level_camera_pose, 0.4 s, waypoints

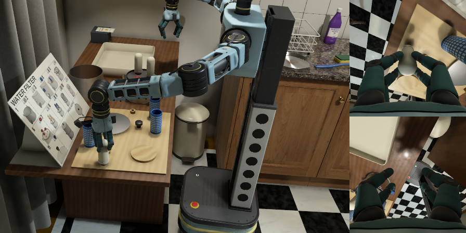R 20 640 1784, 0 100 -1, 92 0 38, 55, tips 18 -36 131, 19 36 131, -19 36 131, -19 -36 131. L -203 788 1001, 0 100 1, -40 0 91, 14, tips 19 15 131, 19 -16 130, -19 -17 131, -19 16 131. Base. Camera 1681, 4 54 84, 100 -7 0
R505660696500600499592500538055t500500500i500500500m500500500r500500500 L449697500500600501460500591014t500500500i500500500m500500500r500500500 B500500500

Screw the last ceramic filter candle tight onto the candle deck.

R505660696500600499592501538056t500501500 L449691501500600501457500590000t500494498i500510496m500511496r500488496
